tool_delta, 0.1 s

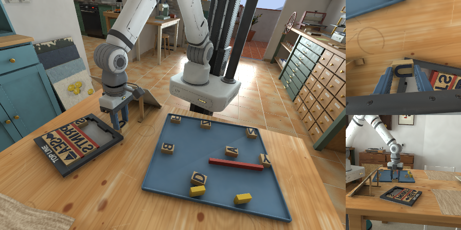R -155 377 450, 1 100 0, -36 0 -93, 41. Base. Camera 460, 5 59 80, 100 -8 0

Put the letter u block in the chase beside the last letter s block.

R444511500500499512492 B500500500
